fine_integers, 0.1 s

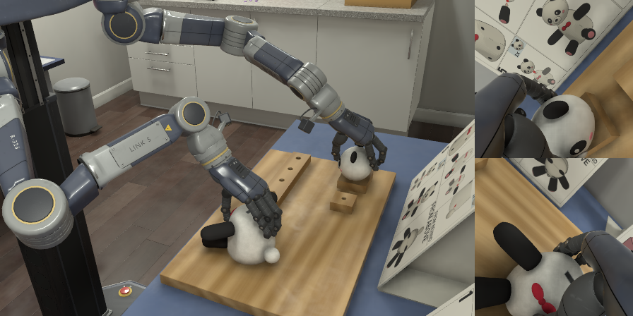R 531 -47 99, -2 -5 -100, 100 5 -2, 84, tips 15 5 124, 21 103 125, 4 104 125, -12 98 122, -28 103 103. L 665 288 91, 0 31 -95, -100 0 0, 80, tips 15 -2 124, 23 -96 127, 6 -97 125, -10 -40 66, -22 -39 60. Base. Camera 861 -716 654, -40 78 -48, 90 44 -4
53127,-4659,9921,21511,22617,-798,8407,1471,454,12412,2105,10283,12506,425,10441,12461,-1250,9781,12154,-2849,10347,10276,66521,28761,9065,-20559,20516,3214,8005,1494,-151,12421,2312,-9570,12721,580,-9743,12509,-1003,-4020,6607,-2154,-3927,5959,0,0,0

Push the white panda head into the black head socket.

53067,-4736,11993,21484,22634,-794,9600,1523,-1243,12262,2104,10681,12402,424,10606,12452,-1250,10437,12154,-2845,10362,10258,66483,28781,9084,-20560,20515,3222,7628,1493,-734,12422,2414,-10371,12521,630,-9243,12509,-1008,-4023,6540,-2140,-3930,5975,-2,-2,2
